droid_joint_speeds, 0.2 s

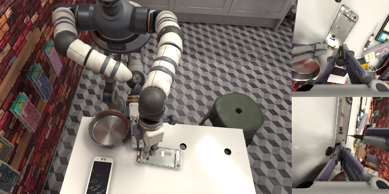R joints 137 -16 65 74 54 64 10, 579 156 23, 82 11 -55, 55 8 83, 0. L joints 149 7 35 35 -36 -81 -50, 627 195 86, 16 -1 -99, 88 46 14, 10. Torso joints 308. Camera 891 196 745, -59 -3 -81, -8 100 2

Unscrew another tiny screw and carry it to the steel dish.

[0.00, 0.00, 0.00, 0.00, 0.00, 0.00, 0.00, 1.00, 0.04, -0.07, -0.29, 0.00, 0.30, 0.05, 1.95, 1.00, 0.000]
